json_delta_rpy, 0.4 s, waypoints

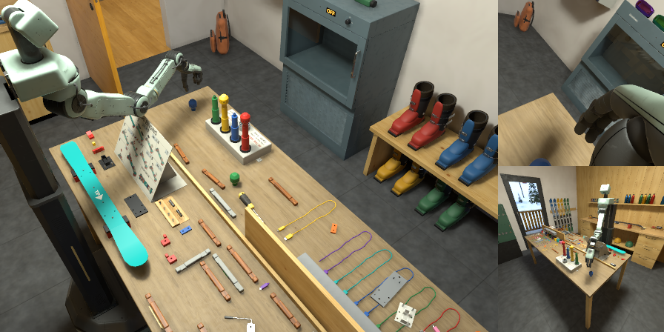R 765 397 996, 0 0 -100, 93 37 0, 64, tips 20 15 149, 30 98 150, 8 97 150, -13 49 79. Base. Camera -78 -1358 2298, 40 58 -71, 82 -57 0

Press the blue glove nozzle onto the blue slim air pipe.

{"arm": {"position": {"x": -2.9, "y": 10.0, "z": -78.6}, "rotation": {"roll": 0.3, "pitch": -0.1, "yaw": -0.3}, "grip": 0.56, "thumb": {"thumb_x": 0.1, "thumb_y": -0.3, "thumb_z": 0.0}, "index": {"index_x": 0.0, "index_y": 0.2, "index_z": 0.0}, "middle": {"middle_x": 0.0, "middle_y": 0.1, "middle_z": 0.0}, "ring": {"ring_x": 0.0, "ring_y": -0.6, "ring_z": -0.6}}, "base": {"forward": -0.1, "left": 0.0, "turn_left": 0.0}}
